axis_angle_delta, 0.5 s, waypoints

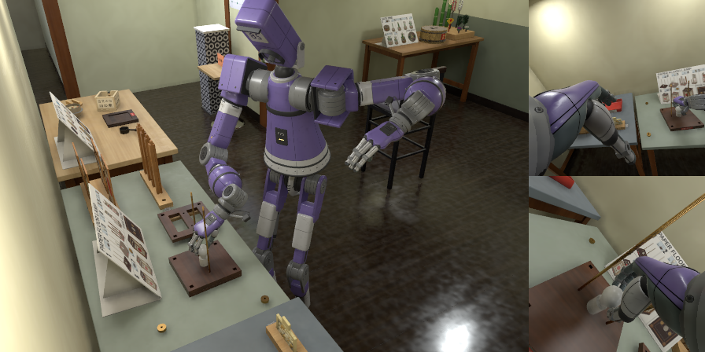R 480 -76 97, 14 -27 -95, 95 -22 20, 41, tips 12 18 124, 24 75 125, 6 74 125, -10 42 58. L 288 400 489, 17 -38 -91, -95 20 -26, 96, tips 15 12 123, 21 -106 124, 4 -106 125, -13 -107 122. Base. Camera 1375 747 1095, -73 -45 -51, -52 85 -2

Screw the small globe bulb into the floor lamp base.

right position: -0.3 0.0 0.0; rotation: 0.02 0.00 1.00 39.9; gripper: 3.2; thumb: 0.3 0.7 0.0; index: -0.1 0.1 0.0; middle: 0.0 -0.6 0.0; ring: 0.0 -0.1 0.9
left position: 0.0 0.0 0.1; rotation: 0.77 -0.54 0.36 0.1
base: 0.0 0.0 0.0
